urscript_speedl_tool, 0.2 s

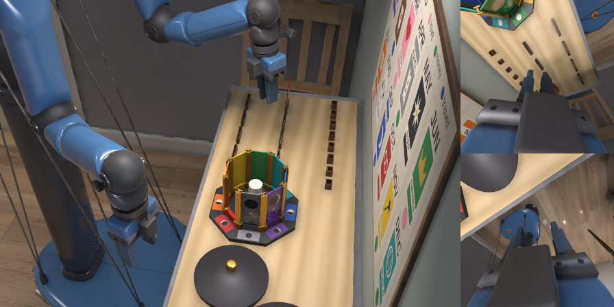R -186 874 638, 0 100 0, -50 0 -86, 54. L 91 797 1041, 10 99 -7, -56 11 82, 18. Base. Camera 989, 0 69 72, 100 0 0

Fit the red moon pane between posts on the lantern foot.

speedl(in_tool([0.000, 0.000, 0.000, 0.00, 0.00, 0.00]), a=5) # right
rq_move(108) # right
speedl(in_tool([-0.172, 0.118, 0.036, -0.10, -0.01, -1.16]), a=5) # left
rq_move(207) # left
set_base([0.000, 0.000, 0.00])
